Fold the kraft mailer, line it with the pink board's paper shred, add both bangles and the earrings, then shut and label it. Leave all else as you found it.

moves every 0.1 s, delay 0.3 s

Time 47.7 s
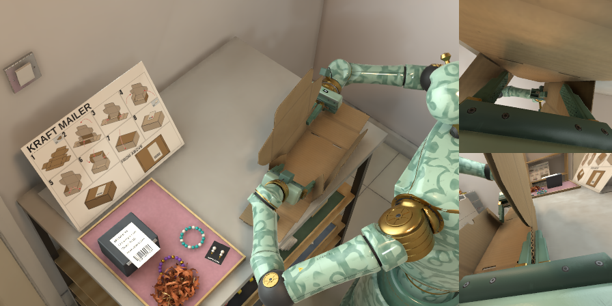C554 R561855534442517420419501559002e663835562 L553862489549550571418500557096e530817380

L485499478500500500490
L477498467500500500465
L473495461
L479488469
L486482480
L490478486
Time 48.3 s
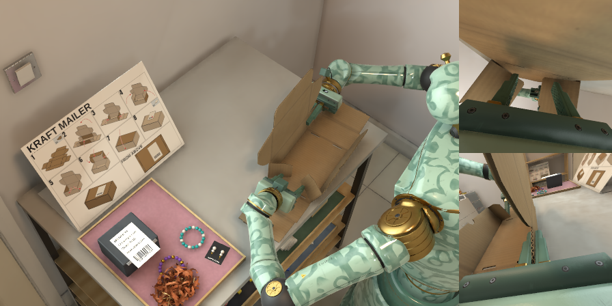C554 R561855534442517420419501559002e663835561 L545861478549550571418500557051e533813370

L492479488
L495487492
hold
hold
hold
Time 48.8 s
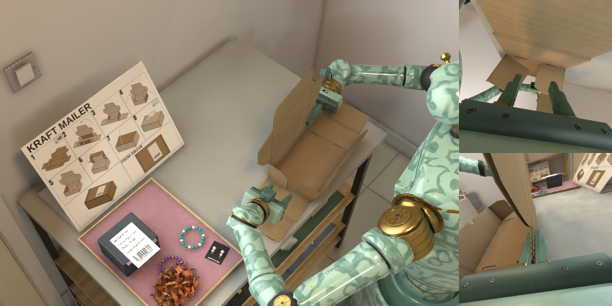C554 R561855534442517420419501559002e663835561 L538852468549550571418500557051e534807363

L503497501498508511500
L505494501497515521500
L505492502496518524500
L505492502495518525500
L505492502495517525500
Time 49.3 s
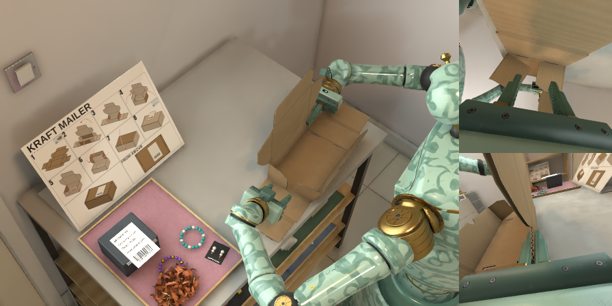C554 R561855534442517420419501559002e663835561 L538850468549557566423492563051e533805365

L504492502496517525503
L504492501496518524500
L503491502496518524500
L503491502496518525500e491481520
L503491503496517524500
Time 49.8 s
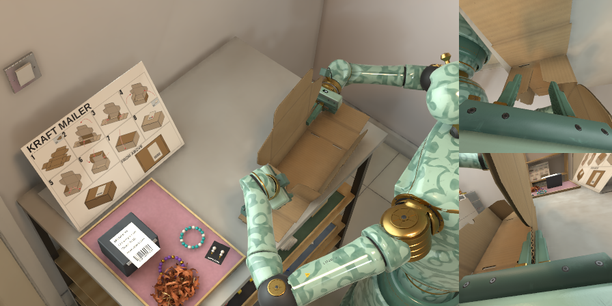C554 R561855534442517420419501559002e663835561 L541846469535582546458470585054e528799373

L504493504495517524500
L506497505495517524500
L507500507496518525500
L508501507496518525503
L509501507496517524500
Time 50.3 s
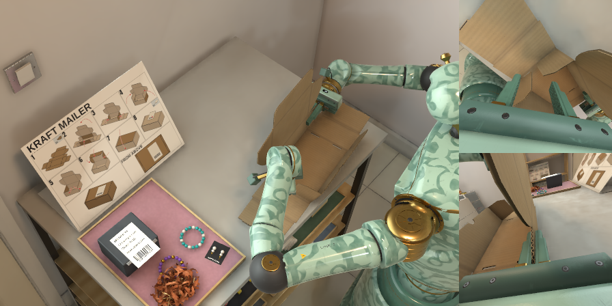C554 R561855534442517420419501559002e663836562 L542843471506595531504468595054e523790385

L510501508496517524500
L510501509496518524500
L509503509496516523492
L504514506498510514500
L498525504499503505493
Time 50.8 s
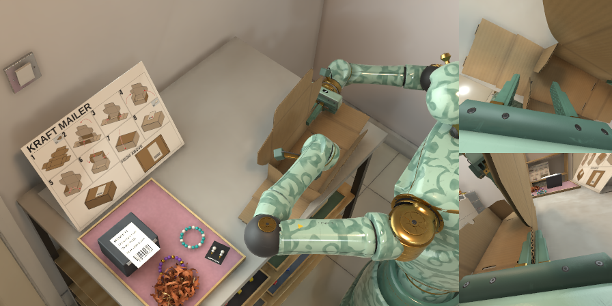C554 R561855534442517420419501559002e663836562 L547844475471592528547488588057e522781404

L495530502
L496529503500500500490
L497525503
L497520503501500499494e500510502
L492513505
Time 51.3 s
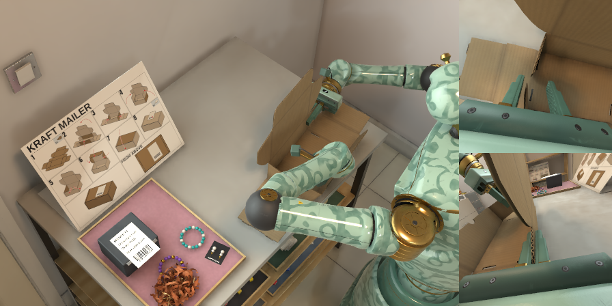C554 R561855534442517420419501559002e663836562 L547855479459586529558500581032e522785414

L488507508500500500496
L488507508
L489508508
L494506504
hold
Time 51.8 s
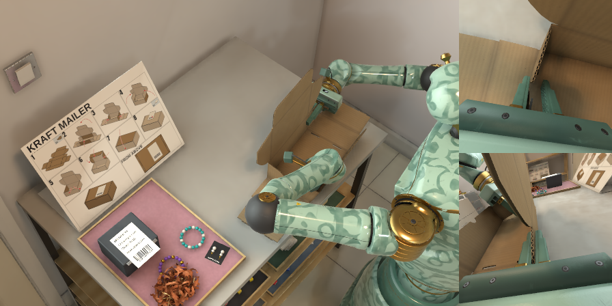C554 R561855534442517420419501559002e663836562 L543863482459587529558500581022e522789414

hold
L499504500
L498506501
L499506500
L500504499501500501478
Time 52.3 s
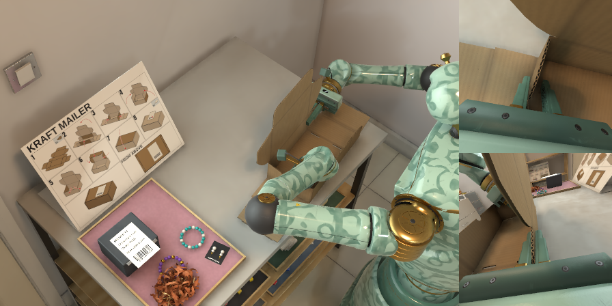C554 R561855534442517420419501559002e663836562 L540864484460587529558500581022e522789414

hold
hold
hold
hold
hold
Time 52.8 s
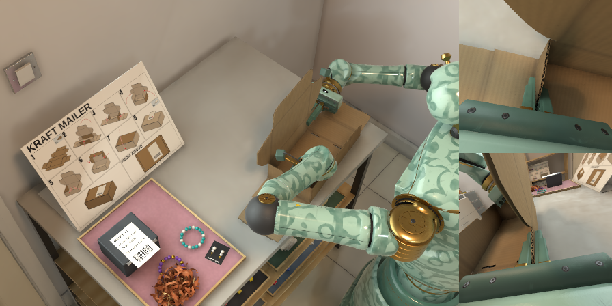C554 R562855534442518420419501559002e663835562 L540865484460587528558500582003e522790414

R500499500500500501521
hold
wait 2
R505502506503500498508
R513506517507500495500 L500505500
R520508525510500493508
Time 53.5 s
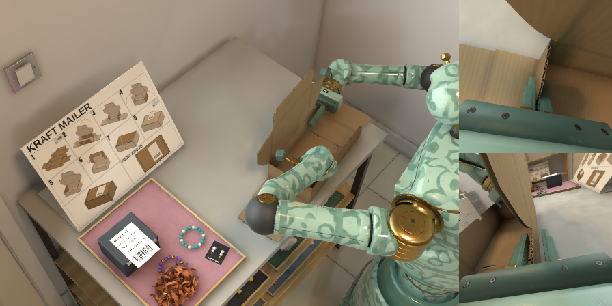C554 R562855534442518420419500559023e663836562 L540865484460587528558500582003e522790414

R521508527511500492500
R524509516512500491494
R531512496513500490500
R528509481511500492500
R516504472506499496500
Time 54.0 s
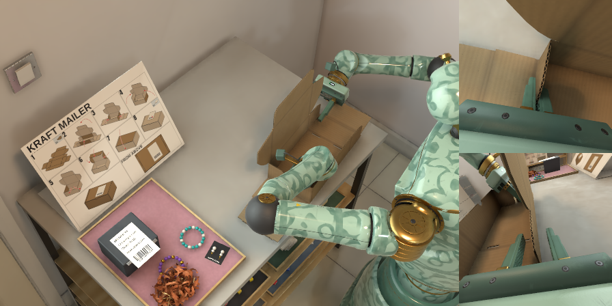C554 R570858544445536425419500559039e671828567 L540865484460587528558500581003e522790414

R503501469
R495500469
R487500471
R477499475
R477499483
